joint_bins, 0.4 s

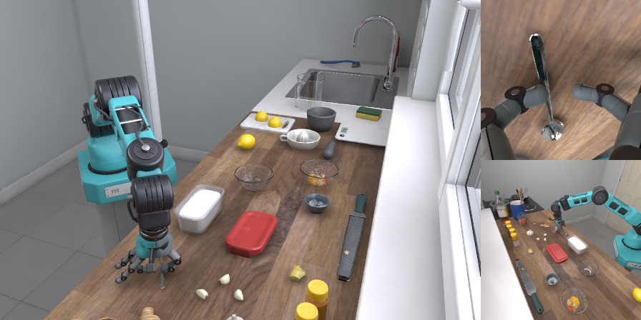R joints -3 57 61 6 69 101, 624 11 9, -12 -5 -99, -24 -97 7, 19, tips 0 -18 108, 19 80 114, 0 16 109, -19 84 111. Camera 1345 -89 674, -81 35 -47, 40 92 -1

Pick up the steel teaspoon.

128 127 128 128 129 128 47 128 128 128 128 128 128 128 128 128 128 128 128
